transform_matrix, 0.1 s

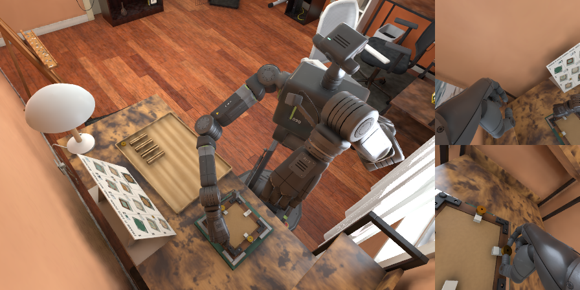R 561 -64 54, 0 0 -100, 53 85 0, 10, tips 17 29 107, 18 63 108, 7 45 63, -10 42 56, -22 41 51. L 581 34 621, 0 0 -100, -97 25 0, 6, tips 17 -32 106, 18 -62 108, 6 -43 74, -10 -41 66, -22 -39 59. Base. Camera 893 35 1145, -53 -27 -81, -56 82 8
right matrix: -0.848 0.530 -0.001 0.561 0.530 0.848 0.000 -0.064 0.001 -0.001 -1.000 0.054; gripper: 0.010; thumb: 0.017 0.029 0.107; index: 0.018 0.063 0.108; middle: 0.007 0.045 0.063; ring: -0.010 0.042 0.056; little: -0.022 0.041 0.051
left matrix: -0.249 -0.968 0.000 0.581 -0.968 0.249 0.003 0.034 -0.003 0.001 -1.000 0.621; gripper: 0.006; thumb: 0.017 -0.032 0.106; index: 0.018 -0.062 0.108; middle: 0.006 -0.043 0.074; ring: -0.010 -0.041 0.066; little: -0.022 -0.039 0.059
base: 0.000 0.000 0.000

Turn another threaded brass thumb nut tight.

right matrix: -0.581 0.814 0.002 0.561 0.814 0.581 0.009 -0.064 0.006 0.006 -1.000 0.054; gripper: 0.000; thumb: 0.019 0.039 0.102; index: 0.020 0.052 0.103; ring: -0.011 0.043 0.056; little: -0.022 0.042 0.051
left matrix: -0.249 -0.969 0.001 0.581 -0.969 0.249 0.004 0.034 -0.004 0.000 -1.000 0.621; thumb: 0.017 -0.032 0.107; index: 0.017 -0.062 0.108; little: -0.021 -0.039 0.059
